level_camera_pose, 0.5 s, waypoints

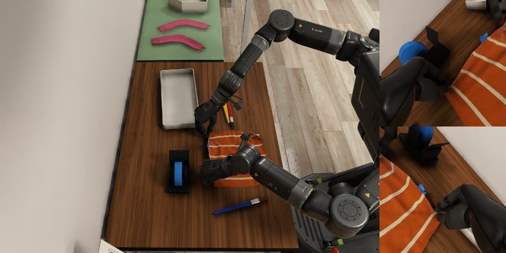R 52 1054 934, 3 100 -8, -93 0 -38, 0, tips 16 42 124, 25 51 126, 6 49 125, -10 42 58, -22 41 52. L 64 1055 720, 3 100 8, 96 0 -29, 0, tips 16 -46 123, 24 -53 126, 5 -49 124, -10 -41 58, -22 -41 52. Base. Camera 1078, -1 74 68, 100 1 0
R513763484503600492407500462000t500500500i500500500m500500500r500500500l500500500 L516764430503600508596500471000t500500500i500500500m500500500r500500500l500500500 B500500500

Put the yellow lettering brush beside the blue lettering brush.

R513763484503600492407500462022t499486500i498514499m500515500r500498508l501499507 L516764430503600508596500471022t499518500i499488499m501484501r500501506l500501507
